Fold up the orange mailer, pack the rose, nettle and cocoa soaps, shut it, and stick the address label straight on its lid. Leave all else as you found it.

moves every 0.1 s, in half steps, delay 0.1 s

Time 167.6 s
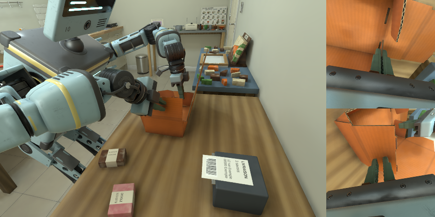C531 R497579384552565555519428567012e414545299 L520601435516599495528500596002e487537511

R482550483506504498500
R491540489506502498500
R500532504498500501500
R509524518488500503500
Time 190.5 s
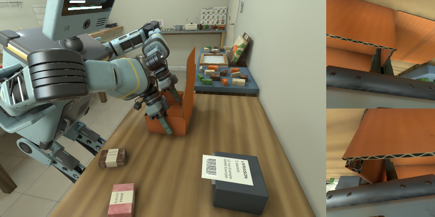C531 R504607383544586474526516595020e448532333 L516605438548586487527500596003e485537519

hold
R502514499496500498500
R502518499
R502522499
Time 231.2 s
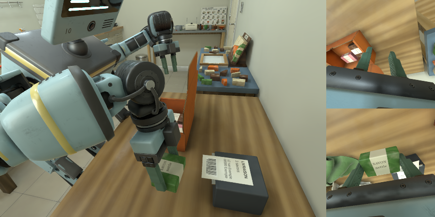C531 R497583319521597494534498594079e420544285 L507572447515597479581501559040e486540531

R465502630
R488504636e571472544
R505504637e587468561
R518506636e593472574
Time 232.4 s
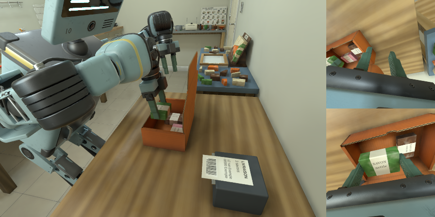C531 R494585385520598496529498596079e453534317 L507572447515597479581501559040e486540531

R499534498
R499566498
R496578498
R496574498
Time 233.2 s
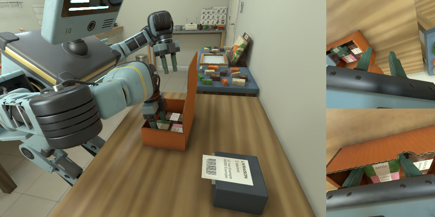C531 R494606385521598495529498596079e456544316 L507572447515597479581501559040e486539531

hold
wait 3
R501498502
hold
hold
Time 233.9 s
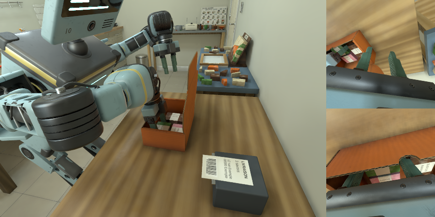C531 R494607385521598496529498596079e456545316 L507572447515597479581501559040e486539531

hold
R500500500500500500510 L500500500500500500520
R500500500500500500508
hold
hold
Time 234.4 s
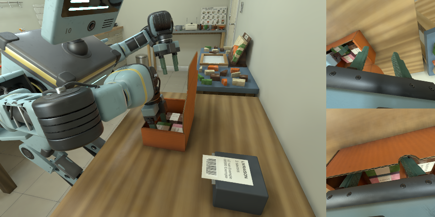C531 R494607385521598496529498596087e456545316 L507572447515597479581501559060e486539531

R500476500 L517498494496514500500
R500432500 L551496484487542501500
R499402498500498500500 L575494476481560500500
R498396494500494500500e480448499 L581494474480564499500
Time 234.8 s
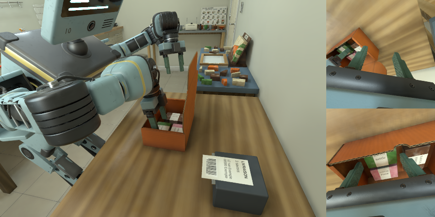C531 R494598385521598496529498596087e455542316 L515572445509595470591504541060e487542531

R496412472501476502500e467462474 L581492474480566499500
R489438438501450502500 L579492475478568500500
R483462414503430501500 L567494464481560500500
R480476406504424502500 L547496448486548500500
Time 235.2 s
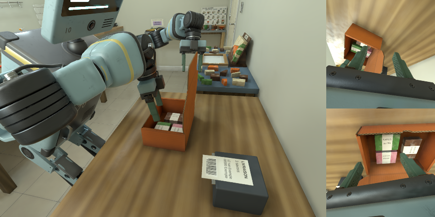C531 R492581376521598502503498600087e448535309 L532570440490589456599507492060e493547524

R480478406503422501500 L522494438490532499500e529498434
R479478409503424501500 L497498436496514498500e518490450
R485478410503424501500 L487498451e509492470
R499476413503422501500 L492498477e502496489
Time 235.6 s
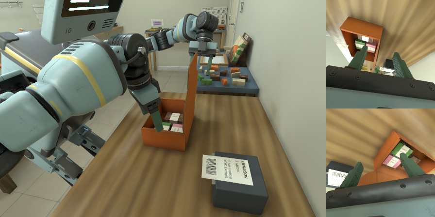C531 R488576355517597515448495585087e432542292 L535569426481586453596506472060e500547510

R530474421501424502500 L500500496
R571472437500430500500
R593474464502440499500e567486545
R592478495500454500500
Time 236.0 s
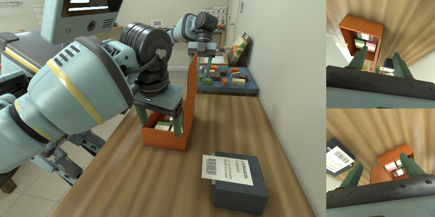C531 R498570339506597524411495546087e431546290 L535569425482587453596505473060e500547508

R573484529499470498500
R548494557
R526500555
R510500530
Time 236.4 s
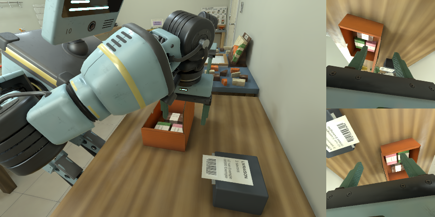C531 R511567347502597525404495528087e445543302 L535569425482587453596505473060e501547508

R503500508
R500500500500500500500
hold
hold
hold
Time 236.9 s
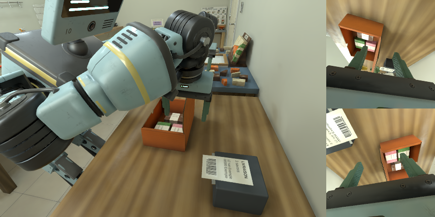C531 R512567349502597525404495529087e447543304 L535569425482587453596505473060e501547508

L499500503
hold
hold
hold
R500500500500500500460 L500500500500500500460
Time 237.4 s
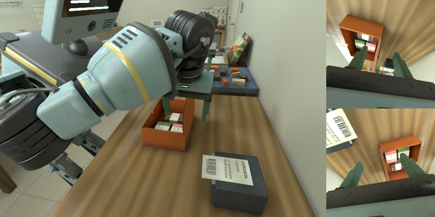C531 R512567349502597525404495529087e447543304 L535569425482587453596505473060e500547508

R500500500500500500460 L500500500500500500460
R500500500500500500460 L500500500500500500460
R500500500500500500460 L500500500500500500460
R500500500500500500460
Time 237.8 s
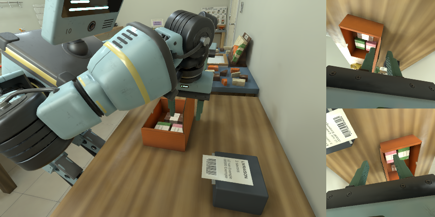C531 R512567349502597525404495529050e447543304 L535569425482587453596505473020e500547508

R500500500500500500460
R500500500500500500471
hold
hold
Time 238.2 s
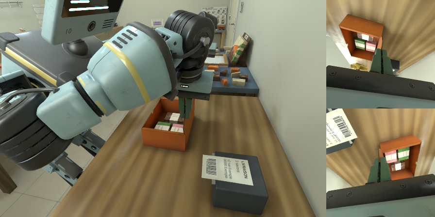C531 R512567349502597525404495529002e447543304 L535569425482587453596505473002e500547508

hold
R495500503498512501500 L494498499500488500500
R487500509497534502500 L484498501500466500500
R479500516496554500500e478486484 L472498501502446499500e476480551
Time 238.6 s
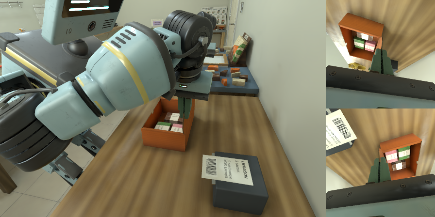C531 R511567349504597524407495535002e446543304 L534569425485587452598506480002e500547509

R474500522496568500500e475480483 L465498497502432499500e470466550
R471500526496574500500e479474490 L460498493503426498500
R475500531494574499500e480470494 L459500488502426496500
R477502531495570496500e487468501 L460502485498430494500
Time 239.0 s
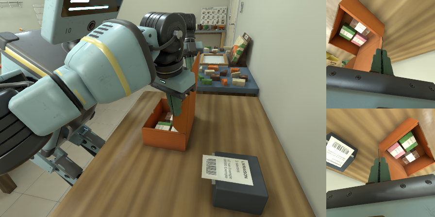C531 R506567353515597517436496577002e440539299 L527569425512588453595504531002e494541520

R480504532496570493500 L462502482497432492500
R493504533497572495500 L474502474498428494500
R506504532498574494500 L486504466497426495500e521472432
R514506529499576491500 L492506462495426492500e530488417
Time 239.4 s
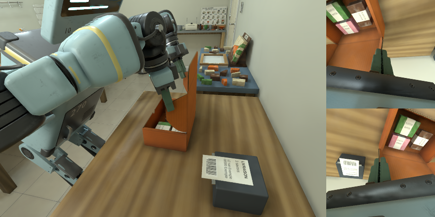C531 R503567360524597504485499599002e439533301 L520569421539586467565500576002e493533517

R518510529499574484500 L496510460491426487500
R518514524498564475500e515474531 L501514464487436480500
R513520516494540466500 L502522477485460469500
R507528507491520460500 L502528489485482462500
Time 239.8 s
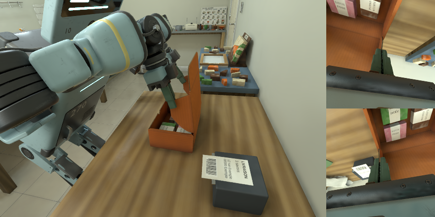C531 R506569365536593489535498594002e443528308 L520572413562577486521501598002e498529499

R504532502489506457500 L504532495486494459500
R506534498487500458500 L508534497487498458500
R508536495486498459500 L511536498488502460500e511522481
R510534494485496462500 L513534499492504462500
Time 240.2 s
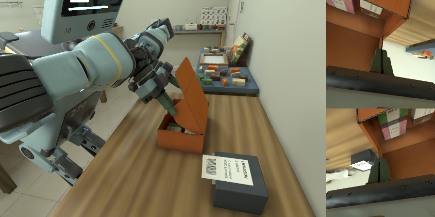C531 R507577365566573479537493593002e442529306 L521580412585549481518506598002e501533493

R513530491485492469500e505514497 L518528498496508467500
R515522490489492479500 L519520500499508477500
R509510496494494490500 L510510501501504487500
R503504498498498497500
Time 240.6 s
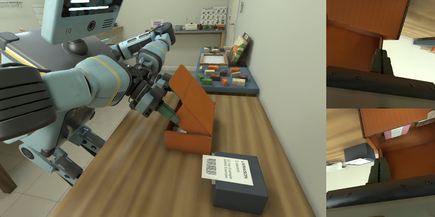C531 R509581364577559477532495595002e443531305 L524584413591533476524504597002e502537491

hold
hold
hold
R500500500500500500540
R500500500500500500540
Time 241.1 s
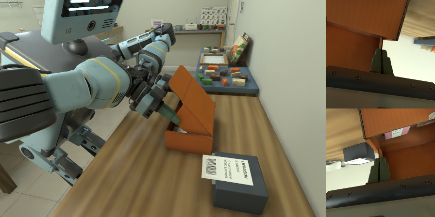C531 R509582364578559477531495595002e443532305 L524584413592532476524503597002e502538491

R500500500500500500538
hold
hold
hold
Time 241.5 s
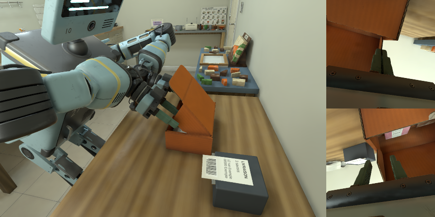C531 R509582364577559477531495595044e443532305 L524584413591533476524503597002e502537491

hold
R478482500499492517500
R450460499496482538500e462482474
R449442480484466539500e446490461
R472438456472452530500e433488455
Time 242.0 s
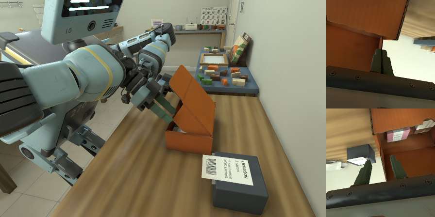C531 R503576363568571482522503597044e439530303 L524584413591533476524503597002e502537491

R497432452464444525500
R524426470463440524500
R544420491461438525500e519496514
R558420513459436524500e556500540
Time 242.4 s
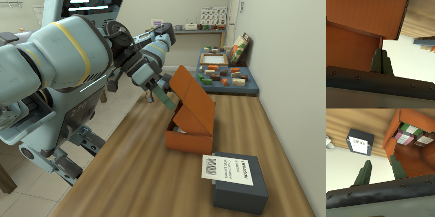C531 R504560355561579490478530593044e428526296 L524584412591533476524503597002e502537491

R564432537457434525500e571484566 L502500499
R556462576459434524500e575472587
R540494607460438523500e575474602
R532512620462442522500e569480610
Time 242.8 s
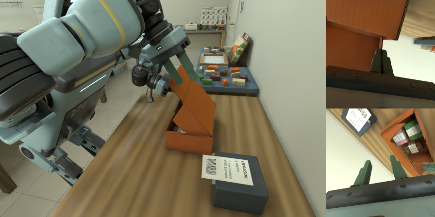C531 R516548367550586492432545558044e442523310 L524584412591533476524503597002e502537491

R524516611466450517500e554486603
R501518568480470506500
R481520526492490495500
R474522505
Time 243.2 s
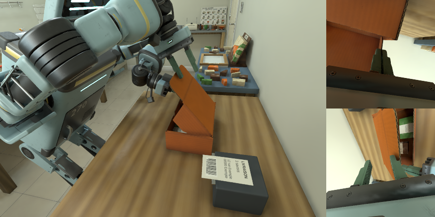C531 R518552387545588488416547525043e453520330 L524584413591533476524503597002e502537491

R476526503
R482532505
R486538504
R489540502
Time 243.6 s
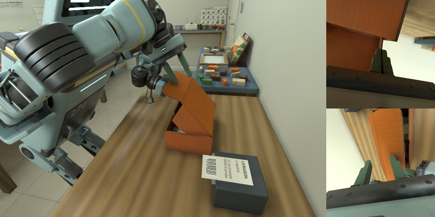C531 R514557388548587487417549526043e453521327 L524585412592532476525503597002e502538491

R496542500
R501540497
R505536497
R508530495e503508498
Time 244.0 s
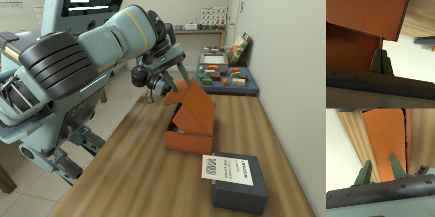C531 R514565388547587487417549525043e454525326 L524585412592532476525503597002e502538491

R508522495
R507516496
R505512497
hold
